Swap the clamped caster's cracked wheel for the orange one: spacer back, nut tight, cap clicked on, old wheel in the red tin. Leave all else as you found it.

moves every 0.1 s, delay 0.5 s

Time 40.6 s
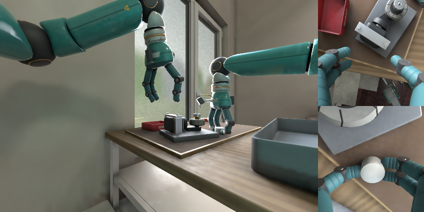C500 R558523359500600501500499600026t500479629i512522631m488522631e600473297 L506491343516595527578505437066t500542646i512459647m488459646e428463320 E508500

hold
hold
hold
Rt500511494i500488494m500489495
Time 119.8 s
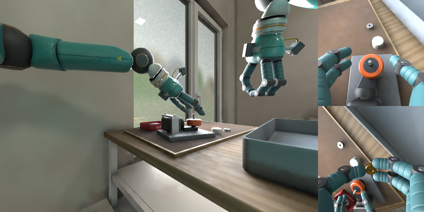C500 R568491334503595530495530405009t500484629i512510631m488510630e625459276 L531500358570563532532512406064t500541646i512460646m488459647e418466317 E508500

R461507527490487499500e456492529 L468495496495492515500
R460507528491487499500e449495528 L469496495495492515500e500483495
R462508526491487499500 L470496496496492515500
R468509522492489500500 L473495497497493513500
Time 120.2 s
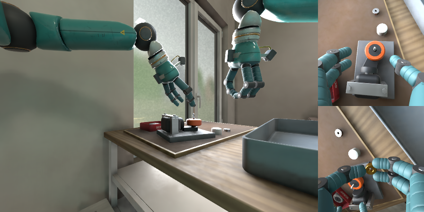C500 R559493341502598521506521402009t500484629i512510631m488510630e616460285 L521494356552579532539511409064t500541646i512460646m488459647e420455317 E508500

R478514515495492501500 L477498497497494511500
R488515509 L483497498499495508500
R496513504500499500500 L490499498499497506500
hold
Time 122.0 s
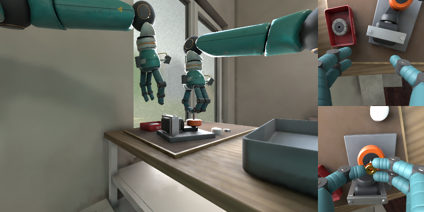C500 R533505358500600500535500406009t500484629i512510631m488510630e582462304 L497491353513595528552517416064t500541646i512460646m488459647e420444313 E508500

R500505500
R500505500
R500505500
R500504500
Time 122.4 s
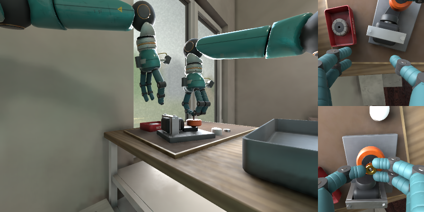C500 R533508358500600500535500406009t500484629i512510631m488510631e583464304 L497492353513595528552517416064t500541646i512460646m488459647e420444313 E508500

hold
hold
hold
Rt500501500i500499499
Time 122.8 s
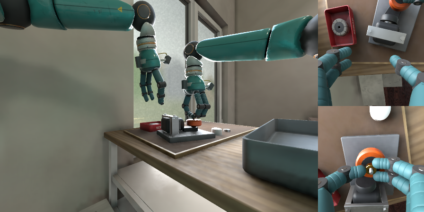C500 R533510358500600500535500406009t500484629i512510631m488510631e583465304 L497492353513595528552517416064t500541646i512460646m488459647e420444313 E508500

Rt500499500i500499500m500499500
Rt500498500i500502500m500502500
Rt500497500i500503500m500503500
Rt500496500i500505500m500505500
Rt500497500i500506500m500506500
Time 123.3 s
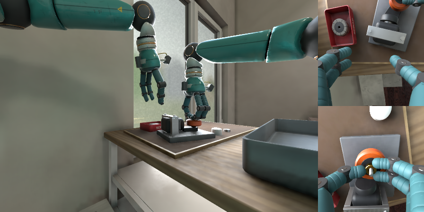C500 R533511358500600500535500406009t500484629i512510631m488510631e583465304 L497491353513595528552517416064t500541646i512460646m488459647e420444313 E508500

Rt500500499i500505500
Rt500501500
hold
hold
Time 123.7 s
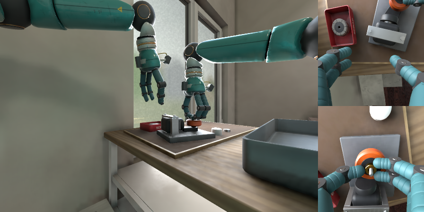C500 R533511358500600500535500406014t500481630i512512631m488512631e583465304 L497491353513595528552517416064t500541646i512460646m488459647e420444313 E508500

R500495500t500501500
R500486500
R505479502500503500500t500494500i500507500m500507500
R514477505500506500500
R526482510500509500500
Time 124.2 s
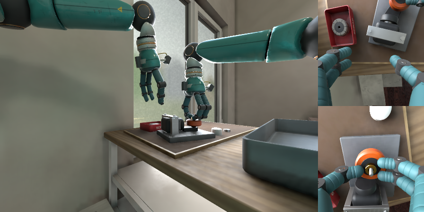C500 R533511358500600500535500406020t500480629i512518631m488517631e583465304 L497492353513595528552517416064t500541646i512460646m488459647e420444313 E508500

R538492514500512500500i500502500
R545498517500513500500e514495495
R547500518500512500500e512496495
R546500518500512500500e507498497
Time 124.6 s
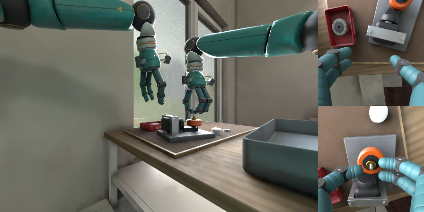C500 R535504358500600500532500405026t500478629i512521631m488521631e583463304 L497491353513595528552517416064t500541646i512460646m488459647e420444313 E508500

R545502517500513500500e504499498
R538511515500513500500
R527523511501513500500
R514528506501511499500
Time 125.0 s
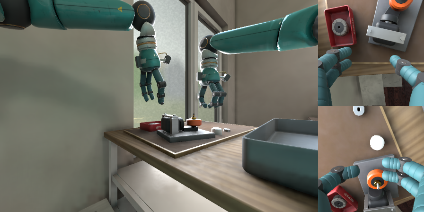C500 R552501365500600500515500401033t500475629i512524631m488524631e587460302 L497491353513595528552517416064t500541646i512460646m488459647e420444313 E508500

R506524502500507499500
R501515500500504500500
R499507500
hold
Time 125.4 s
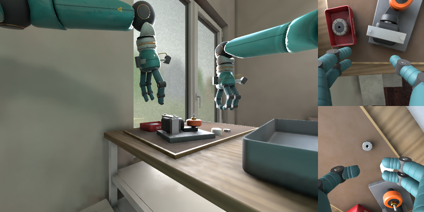C500 R570504372499600500496500400033t500474629i512524631m488524631e589460301 L497492353513595528552517416064t500541646i512460646m488459647e420444313 E508500

hold
hold
R499507500
R499515501
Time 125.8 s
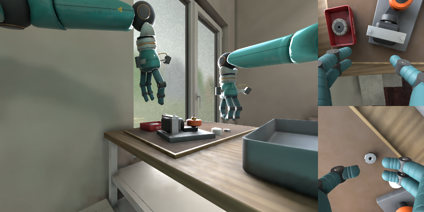C500 R572513373500600500486500401033t500474630i512524631m488524631e591465301 L497492353513595528552517416064t500541646i512460646m488459647e420444313 E508500

R499522501
R499523501t500506500i500496500m500496500
R500520500t500507500i500495500m500495500
R500514500i500495500m500495500
R500508500i500495500m500495500
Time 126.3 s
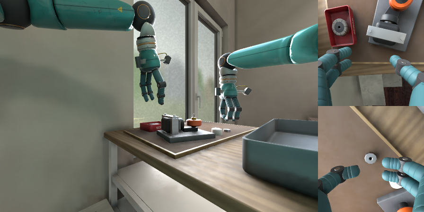C500 R572514373500600500486500401033t500474630i512524631m488524631e591466301 L497492353513595528552517416064t500541646i512460646m488459647e420444313 E508500

Rt500497500i500495500m500495500
Rt500496500i500495500m500495500
Ri500495500m500495500
Ri500495500m500495500
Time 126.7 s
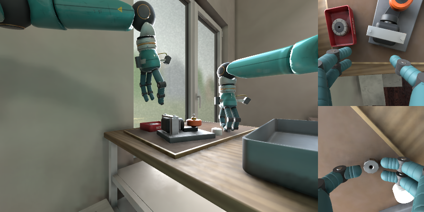C500 R571523373500600500486500401026t500479630i512521631m488522631e592471301 L497492353513595528552517416064t500541646i512460646m488459647e420444313 E508500

Ri500495500m500495500
Ri500495500m500495500
Rt500503500i500499500m500499500
R500499501t500505499i500499499m500499499
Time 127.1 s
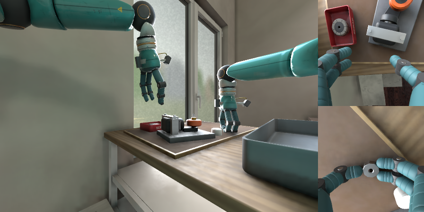C500 R571525373500600500486500401020t500478629i512516631m488516631e592472301 L497492353513595528552517416064t500541646i512460646m488459647e420444313 E508500

R500491501500499500500t500507498i500498498m500498498
R500480500500498500500t500507497i500496497m500496497
R500466500500493500500e496479501
R498458499500488500500t500506498i500494497m500494497
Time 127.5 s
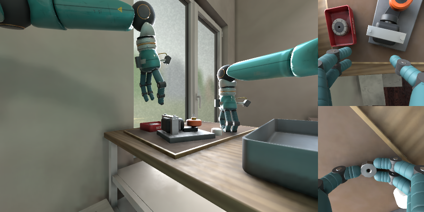C500 R571525373500600500486500401018t500477629i512512631m488512631e592472301 L497492353513595528552517416064t500541646i512460646m488459647e420444313 E508500

R490456496500484500500
R479461491500482499500
R465476486500482499500
R456491482500483500500
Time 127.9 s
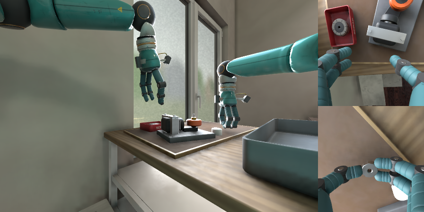C500 R571519373500600500489500401016t500479629i512513631m488513631e591470301 L497492353513595528552517416064t500541646i512460646m488459647e420444313 E508500

R452499481499484500500
R452501481499485500500e490500503
R455501483500486500500e488499504
R460501484500488500500e487499504
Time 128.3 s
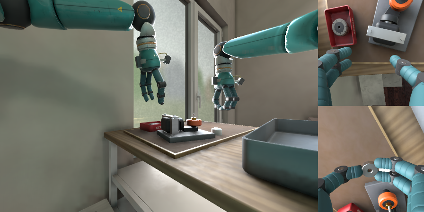C500 R565502370500600500513500401016t500480629i512513631m488513631e589460301 L497491353513595528552517416064t500541646i512460646m488459647e420444313 E508500

R471504488500491500500
R482507493500494501500
R492507497
hold
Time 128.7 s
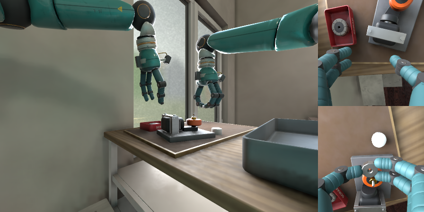C500 R544501362501600500536500407016t500480629i512513631m488513631e586459302 L497491353513595528552517416064t500541646i512460646m488459647e420444313 E508500

hold
hold
R501500500
R502502500
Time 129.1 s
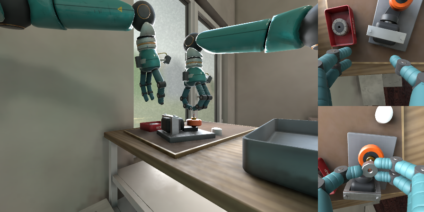C500 R533503358500600501547500412016t500480629i512513631m488513631e582460304 L497491353513595528552517416064t500541646i512460646m488459647e420444313 E508500

R502504500
R502504500
R501504500
R501505500
R500505499
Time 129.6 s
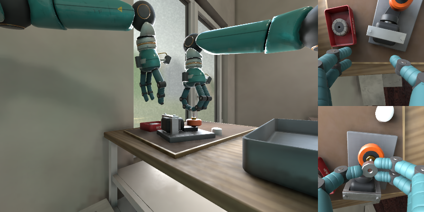C500 R533503358500600500547500412016t500480629i512513631m488513631e582461304 L497491353513595528552517416064t500541646i512460646m488459647e420444313 E508500

R500505499
R500506500
R500506501
R500500500
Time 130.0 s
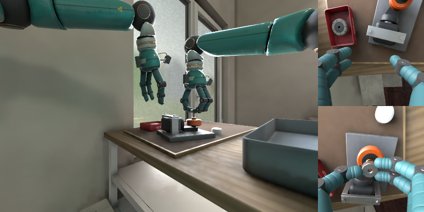C500 R534505358500600501547501412016t500480629i512513631m488513631e583462303 L497491353513595528552517416064t500541646i512460646m488459647e420444313 E508500

R500497500
hold
hold
hold
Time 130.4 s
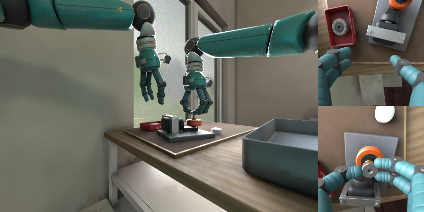C500 R534507358500600501547501412016t500480629i512513631m488512631e584463304 L497491353513595528552517416064t500541646i512460646m488459647e420444313 E508500

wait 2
R499500500
hold
R500500499
hold
R501500500
hold
R501501501
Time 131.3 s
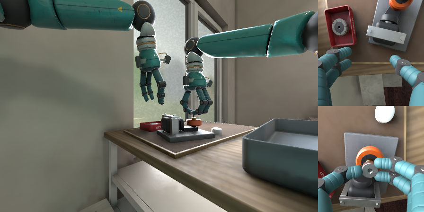C500 R534507357500600500547500412016t500480629i512513631m488512631e583463303 L497491353513595528552517416064t500541646i512460646m488459647e420444313 E508500

hold
R500501501
hold
hold
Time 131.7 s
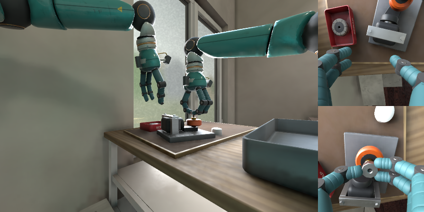C500 R534507357500600500547500412016t500480629i512513631m488512631e584463303 L497491353513595528552517416064t500541646i512460646m488459647e420444313 E508500

R500501500
hold
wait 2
R500501500
R500503500
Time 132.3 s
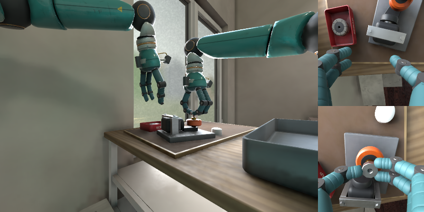C500 R534507358500600500547500412016t500480629i512513631m488512631e583463304 L497491353513595528552517416064t500541646i512460646m488459647e420444313 E508500

R500504500
hold
hold
R500501500500523500500t500507498i500493497
R500501500500545500500m500494497
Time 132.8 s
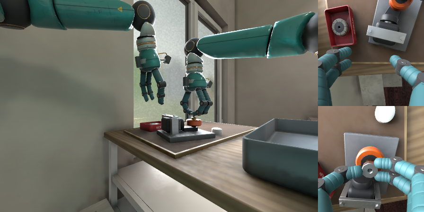C500 R534507358500600500547500412016t500480629i512513631m488512631e583463304 L497491353513595528552517416064t500541646i512460646m488459647e420444313 E508500

R501501501500553500500t500507497
R501501501500555500500e501498499
R501501501500555500500
R502501501500555500500
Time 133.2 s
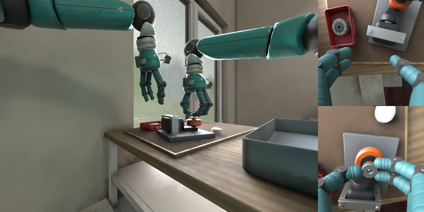C500 R534508357500600501544500410016t500480629i512513630m488512631e584464304 L497491353513595528552517416064t500541646i512460646m488459647e420444313 E508500

R502501500500555500500
R503501500501555500500e502499500
R503501500501555500500
R503501500500555500500
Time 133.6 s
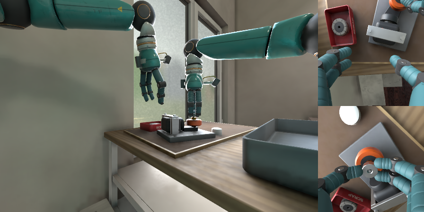C500 R533508357500600500466500406016t500480630i512513631m488512631e583464304 L497491353513595528552517416064t500541646i512460646m488459647e420444313 E508500

R503501499500555500500
R503501499500555499500e502498499
R503501498500555499500
R503501498500555500500
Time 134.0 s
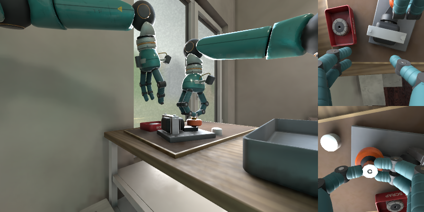C500 R533508357500600500408500460016t500480630i512513631m488513631e583464304 L497491353513595528552517416064t500541646i512460646m488459647e420444313 E508500

R502501498500555500500
R502501498500555500500e501499500
R501501497500554499500
R501501497500554499500
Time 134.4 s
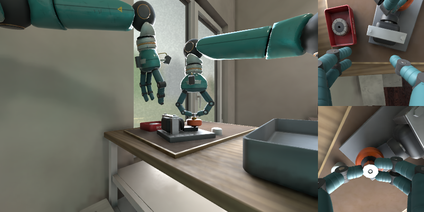C500 R533508358500600500408500539016t500480630i512513631m488513631e583464304 L497491353513595528552517416064t500541646i512460646m488459647e420444313 E508500

R501501497500555500500
R500501497500555500500e501499500
R500501497500554500500
R500501497500554500500t500505498m500492496
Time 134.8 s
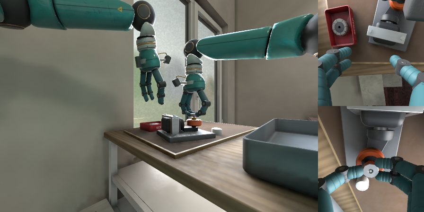C500 R533508358500600500466500594016t500481629i512514631m488513631e583464304 L497492353513595528552517416064t500541646i512460646m488459647e420444313 E508500

R499501498499554500500
R499501498499554500500e498498501
R498500498500555500500
R498500498500555500500t500504498i500494497m500494497
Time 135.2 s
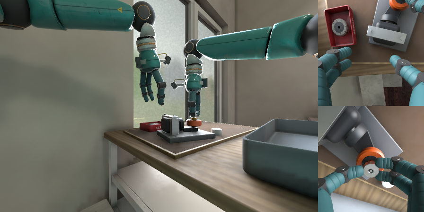C500 R533508358500600501545499589016t500481629i512514631m488513631e583464304 L497492353513595528552517416064t500541646i512460646m488459647e420444313 E508500

R498500498500554500500t500502499i500498499m500498499
R498500499500546500500t500499500i500501500m500501500
R497501499500508500500t500498500i500502500m500502500e498498501
R498501499500468500500t500497500i500503500m500503500
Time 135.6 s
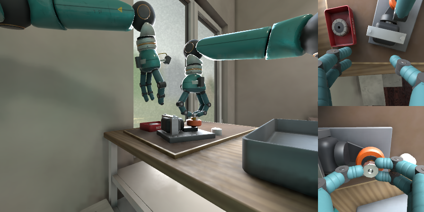C500 R533508358500600500596500528016t500481630i512514631m488513631e583464304 L497492353513595528552517416064t500541646i512460646m488459647e420444313 E508500

R499500499500448500500t500495500i500504500m500504500
R499501500499444500500i500508500m500510500
R500500500499444500500t500498500i500507499m500510499e499498500
R500500499500444500500i500504499m500505499
